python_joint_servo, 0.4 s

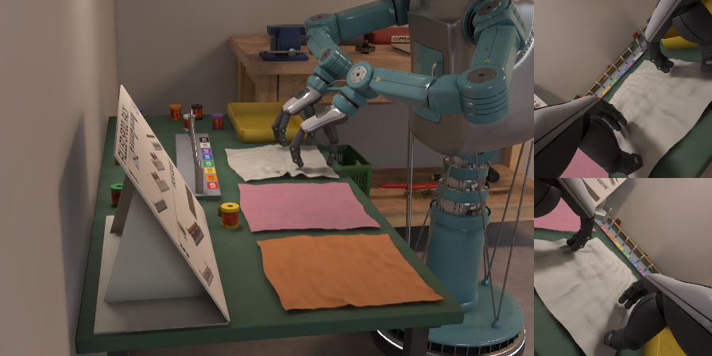R joints 86 5 -96 93 37 -79 86, 514 64 35, 0 -1 -100, 99 15 0, 53, tips 15 13 125, 21 81 126, 4 81 125. L joints 62 59 -68 120 37 -66 57, 506 233 35, 0 0 -100, -99 14 0, 55, tips 15 -12 124, 21 -82 125, 4 -81 125. Torso joints 234. Base. Camera 893 1704 535, -17 -92 -34, -98 17 3
right.servo_j([1.499, 0.094, -1.678, 1.615, 0.652, -1.382, 1.505])
right.gripper.move(0.053)
right.move_thumb(0.015, 0.013, 0.125)
right.move_index(0.021, 0.081, 0.126)
right.move_middle(0.004, 0.081, 0.125)
left.servo_j([1.083, 1.023, -1.194, 2.098, 0.639, -1.160, 0.993])
left.gripper.move(0.055)
left.move_thumb(0.015, -0.012, 0.124)
left.move_index(0.021, -0.082, 0.125)
left.move_middle(0.004, -0.081, 0.125)
torso.move(0.234)
base.move(0.000, 0.000, 0.000)

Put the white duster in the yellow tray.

right.servo_j([1.524, 0.069, -1.668, 1.428, 0.708, -1.247, 1.388])
right.move_middle(0.004, 0.081, 0.126)
left.servo_j([1.147, 0.908, -1.184, 1.890, 0.700, -1.133, 0.889])
left.move_thumb(0.015, -0.011, 0.124)
left.move_middle(0.004, -0.081, 0.126)
